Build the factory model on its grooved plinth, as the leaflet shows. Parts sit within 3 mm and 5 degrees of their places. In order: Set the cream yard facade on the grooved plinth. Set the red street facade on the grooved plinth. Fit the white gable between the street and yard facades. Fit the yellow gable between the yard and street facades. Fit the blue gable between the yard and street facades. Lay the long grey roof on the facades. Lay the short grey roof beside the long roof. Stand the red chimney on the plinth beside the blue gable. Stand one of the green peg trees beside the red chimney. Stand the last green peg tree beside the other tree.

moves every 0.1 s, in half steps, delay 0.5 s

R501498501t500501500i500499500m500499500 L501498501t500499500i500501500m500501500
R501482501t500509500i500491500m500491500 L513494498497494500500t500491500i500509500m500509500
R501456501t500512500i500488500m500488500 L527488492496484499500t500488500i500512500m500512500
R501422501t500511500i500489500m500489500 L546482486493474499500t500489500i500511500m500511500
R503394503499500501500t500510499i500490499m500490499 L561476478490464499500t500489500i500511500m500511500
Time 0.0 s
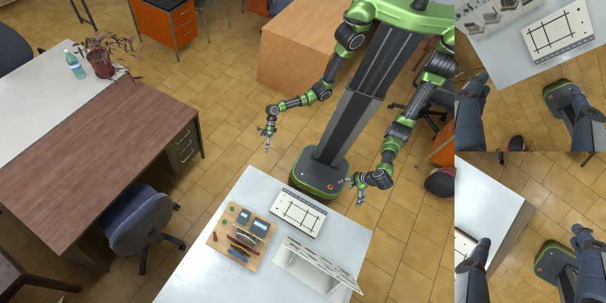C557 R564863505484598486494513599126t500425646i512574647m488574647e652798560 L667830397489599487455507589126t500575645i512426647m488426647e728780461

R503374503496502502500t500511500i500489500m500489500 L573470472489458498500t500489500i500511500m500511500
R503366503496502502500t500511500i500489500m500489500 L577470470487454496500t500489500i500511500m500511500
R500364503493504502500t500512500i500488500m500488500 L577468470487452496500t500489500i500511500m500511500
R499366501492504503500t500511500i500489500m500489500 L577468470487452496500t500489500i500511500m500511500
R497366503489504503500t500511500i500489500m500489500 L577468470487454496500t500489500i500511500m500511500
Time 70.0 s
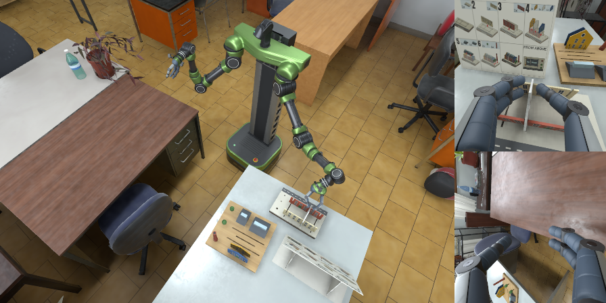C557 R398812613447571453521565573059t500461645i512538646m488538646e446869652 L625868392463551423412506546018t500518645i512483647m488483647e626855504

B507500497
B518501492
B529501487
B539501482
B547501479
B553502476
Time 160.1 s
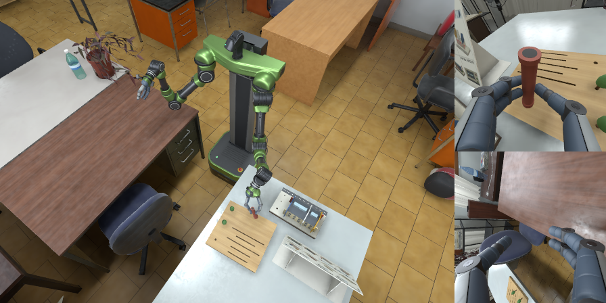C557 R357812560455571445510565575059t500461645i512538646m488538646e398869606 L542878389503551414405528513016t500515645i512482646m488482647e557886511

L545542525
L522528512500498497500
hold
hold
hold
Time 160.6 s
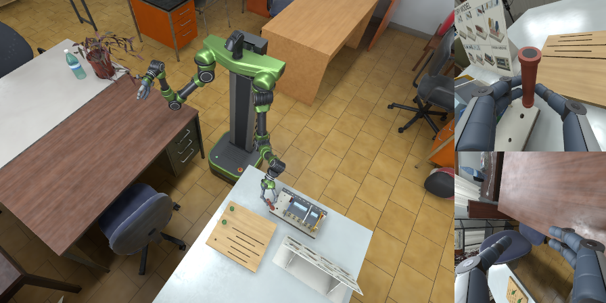C557 R357812560455571445510565575059t500461645i512538646m488538646e398869606 L567880403509551414409539513016t500515645i512482646m488482647e563890521

hold
L501500501501500499500t500488496
L499502501503502497500
L497506500504502493500
L496510499507502490500
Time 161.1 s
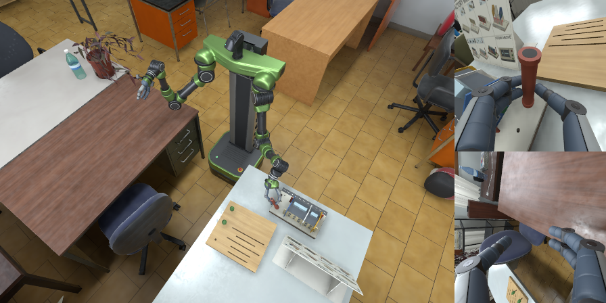C557 R356812560455571445510565576059t500461645i512538646m488538646e398869606 L573886406511550414410541512016t500515645i512482646m488482647e563891525

L496510499
L496510499503500494500
L494508500
L492506503
L496502502500500506500
L504498501499500513500
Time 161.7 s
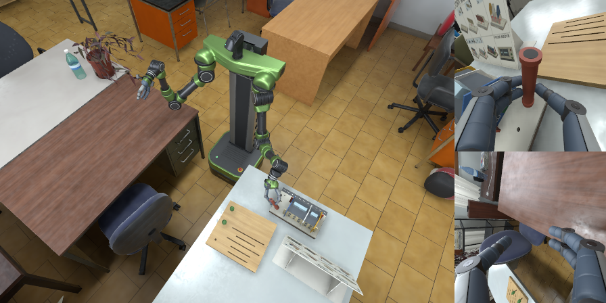C557 R357812560455571445510565575059t500461645i512538646m488538646e398869606 L572887406513552416412545514016t500515645i512482646m488482647e563891524

L513496501499500518500
L516494501501500520500
L517496502501500520500
L516496501499500518500
L517498502498500520500
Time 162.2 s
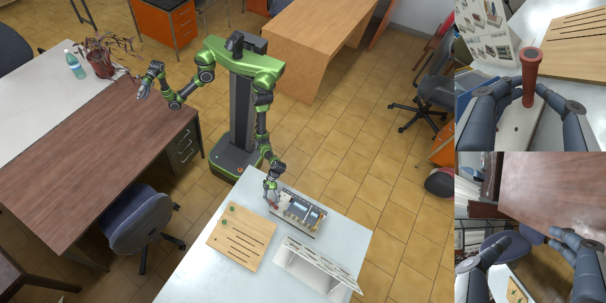C557 R357812560455571445510565575059t500461645i512538646m488538646e398869606 L571889406513553416412545515016t500515645i512482646m488482647e563891524

L516496501498500520500
L517496502499500518500
L516496501499500518500
L517498502499500518500
L517500502499500518500
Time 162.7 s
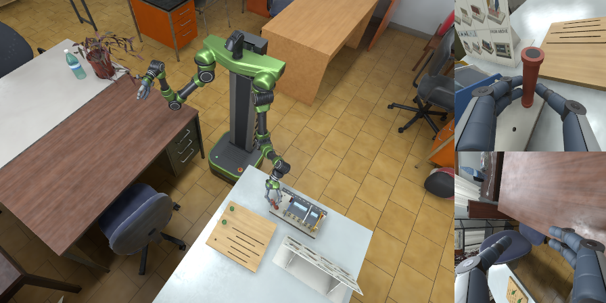C557 R357812560455571445510565575059t500461645i512538646m488538646e398869606 L574888406506554416407533515016t500515645i512482646m488482647e565890524

L517500502499500518500
L518500501499500518500
L516500501499500518500
L516502501499500516500
L513506501499500513500
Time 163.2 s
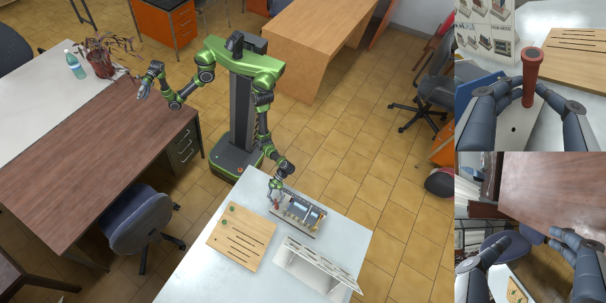C557 R357812560455571445510565575059t500461645i512538646m488538646e398869606 L577888406498554416403520514016t500515645i512482646m488482647e567890523

L511506502500500508500
L507504501
hold
hold
Lt500490496i500509497m500510497
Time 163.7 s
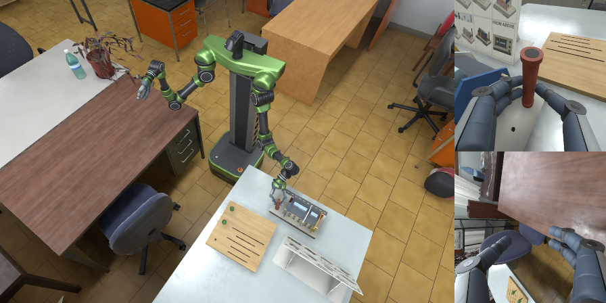C557 R357812560455571445510565575059t500461645i512538646m488538646e398869606 L580888406492553416401508514016t500515645i512482646m488482647e569890523

Lt500496499i500503499m500504499
Lt500501500i500499500m500499500
Lt500502500i500498500m500498500
Lt500503500i500497500m500497500
L501500501t500504500i500496500m500496500
Lt500510500i500492500m500493500
Lt500508500i500495500m500495500
Li500498500
